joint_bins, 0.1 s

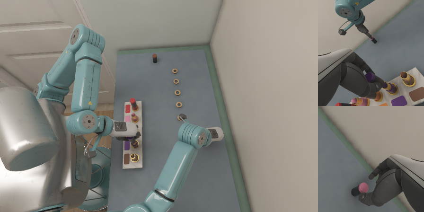R joints 118 13 -92 61 -109 72 -128, 727 -75 78, 0 0 -100, 100 -1 0, 26, tips 15 19 124, 15 76 126, 6 44 74. L joints 145 13 -90 120 91 -89 107, 420 -10 141, 0 0 -100, -100 1 0, 9, tips 15 -30 124, 15 -63 125, 7 -44 63. Torso joints 147. Base. Camera 501 -217 799, 8 43 -90, 97 -24 -3

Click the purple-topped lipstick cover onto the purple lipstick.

126 129 127 130 127 127 130 68 128 128 128 128 128 128 128 128 128 127 127 127 129 126 129 130 0 128 128 128 128 128 128 128 128 128 128 128 128 128
